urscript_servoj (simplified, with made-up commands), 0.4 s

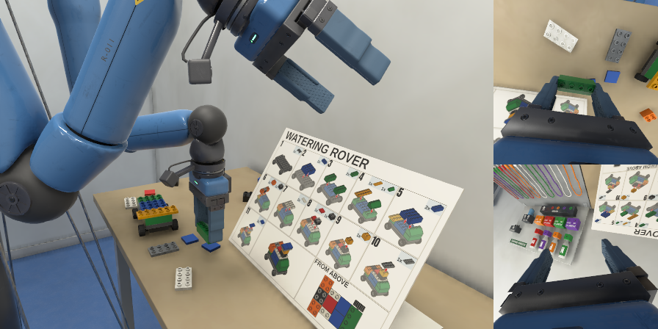R joints 4 12 141 0 -97 -32, 551 -249 410, 81 -6 -58, -25 86 -44, 94. L joints -31 0 104 0 -103 59, 382 32 77, 0 0 -100, -46 89 0, 63. Torso joints 741. Base. Camera 432 -645 449, 4 95 -32, 100 -3 3
right: servoj([0.0702, 0.2011, 2.4524, -0.0012, -1.7012, -0.5644])
right: rq_move(0)
left: servoj([-0.5447, -0.0067, 1.8144, 0.0003, -1.8036, 1.0256])
left: rq_move(83)
set_torso([0.741])
set_base([0.000, 0.000, 0.0000])

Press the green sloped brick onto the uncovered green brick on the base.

left: servoj([-0.4182, -0.2657, 2.1238, -0.0019, -1.8591, 1.4323])
left: rq_move(113)
set_base([0.000, 0.000, -0.0001])
